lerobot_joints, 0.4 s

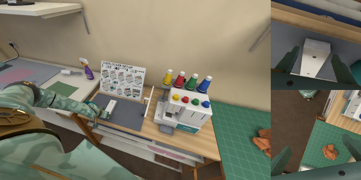R joints 159 55 -119 101 -107 143 -149, 339 -321 659, 1 0 -100, 70 71 0, 110. L joints 40 69 -95 94 24 -37 102, 358 453 45, 43 12 -89, -26 97 0, 70. Torso joints 452. Base. Head 30 45. Camera 104 41 732, 62 35 -70, 50 -87 0
{"right_j1.pos": 159.1, "right_j2.pos": 55.3, "right_j3.pos": -119.4, "right_j4.pos": 100.7, "right_j5.pos": -107.0, "right_j6.pos": 143.2, "right_j7.pos": -148.6, "right_grip.pos": 100, "left_j1.pos": 40.5, "left_j2.pos": 69.2, "left_j3.pos": -94.8, "left_j4.pos": 94.0, "left_j5.pos": 23.8, "left_j6.pos": -37.2, "left_j7.pos": 101.6, "left_grip.pos": 63, "t1.pos": 451.6, "forward.pos": 0.0, "left.pos": 0.0, "turn_left.pos": 0.0, "pan.pos": 29.7, "tilt.pos": 44.6}

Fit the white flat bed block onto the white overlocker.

{"right_j1.pos": 159.1, "right_j2.pos": 55.4, "right_j3.pos": -119.4, "right_j4.pos": 100.7, "right_j5.pos": -107.1, "right_j6.pos": 143.3, "right_j7.pos": -148.6, "right_grip.pos": 100, "left_j1.pos": 41.1, "left_j2.pos": 70.4, "left_j3.pos": -94.7, "left_j4.pos": 95.9, "left_j5.pos": 25.0, "left_j6.pos": -38.1, "left_j7.pos": 100.9, "left_grip.pos": 40, "t1.pos": 451.6, "forward.pos": 0.0, "left.pos": 0.0, "turn_left.pos": 0.0, "pan.pos": 29.7, "tilt.pos": 44.6}
